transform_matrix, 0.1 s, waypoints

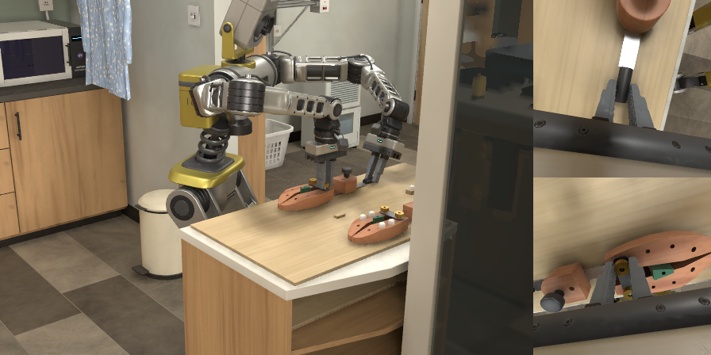R 375 -180 63, 0 0 -100, -50 -87 0, 20. L 458 22 25, -20 -37 -91, -88 48 0, 17. Base. Camera 897 -1921 712, -35 88 -33, 93 37 1
right matrix: 0.865 -0.501 -0.002 0.375 -0.501 -0.865 0.001 -0.180 -0.002 0.000 -1.000 0.063; gripper: 0.020
left matrix: -0.435 -0.878 -0.201 0.458 -0.795 0.479 -0.372 0.022 0.423 -0.001 -0.906 0.025; gripper: 0.017
base: 0.000 0.000 0.000

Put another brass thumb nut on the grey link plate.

right matrix: 0.287 -0.958 -0.001 0.375 -0.958 -0.287 0.002 -0.181 -0.003 0.000 -1.000 0.064; gripper: 0.000
left matrix: -0.443 -0.872 -0.206 0.458 -0.790 0.489 -0.369 0.022 0.423 -0.001 -0.906 0.025; gripper: 0.012
base: 0.000 0.000 0.001
